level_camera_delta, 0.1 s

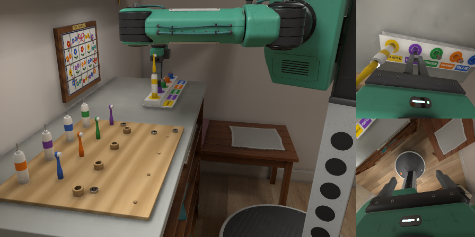R 312 90 1352, 0 100 0, 53 0 85, 110. L -74 327 1276, 0 100 2, 17 -2 99, 12. Base. Camera 426, 1 38 93, 100 -2 0

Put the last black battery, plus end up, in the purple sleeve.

R500500500 L500506500500500500488 B500500500
